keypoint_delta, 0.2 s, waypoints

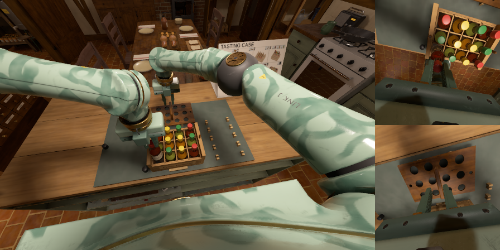R -92 443 451, 0 100 1, 99 0 16, 27. L -116 362 181, 0 100 0, 99 0 16, 20. Base. Camera 571, 0 82 57, 100 0 0

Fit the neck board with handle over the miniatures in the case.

R506516501498501497498501497 L502505499478500498517499504 B500500500
